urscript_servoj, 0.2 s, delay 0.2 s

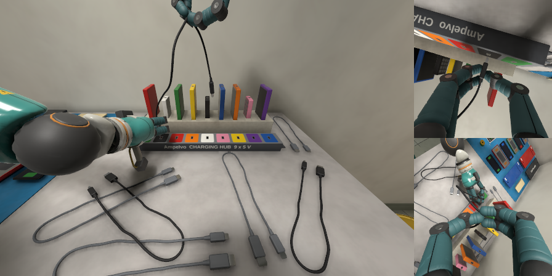R joints 93 41 -59 80 108 -74 8, 515 35 293, 0 57 -82, 64 63 44, 0, tips 0 -7 130, 12 3 130, -12 4 130. L joints 75 52 -102 114 -12 -68 41, 548 138 70, 91 -14 -39, 5 97 -24, 0, tips 0 9 144, 12 -8 146, -12 -7 146. Torso joints 483. Base. Head 0 33. Camera 197 0 259, 84 0 -54, 0 -100 0
servoj([1.6250, 0.7158, -1.0252, 1.3941, 1.8853, -1.2892, 0.1370]) # right
rq_move(255) # right
set_thumb([0.000, -0.007, 0.130]) # right
set_index([0.012, 0.003, 0.130]) # right
set_middle([-0.012, 0.004, 0.130]) # right
servoj([1.3146, 0.9136, -1.7801, 1.9836, -0.2130, -1.1827, 0.7208]) # left
rq_move(255) # left
set_thumb([0.000, 0.009, 0.144]) # left
set_index([0.012, -0.008, 0.146]) # left
set_middle([-0.012, -0.007, 0.146]) # left
set_torso([0.483])
set_base([0.000, 0.000, 0.0000])
set_head([-0.0011, 0.5759])

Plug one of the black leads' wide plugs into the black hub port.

set_thumb([0.000, 0.001, 0.124]) # right
set_index([0.012, -0.001, 0.127]) # right
set_middle([-0.012, -0.002, 0.127]) # right
servoj([1.3047, 0.8978, -1.7727, 1.9674, -0.2024, -1.1906, 0.7280]) # left
set_thumb([0.000, -0.014, 0.131]) # left
set_index([0.012, 0.012, 0.136]) # left
set_middle([-0.012, 0.012, 0.136]) # left
set_head([-0.0021, 0.5754])
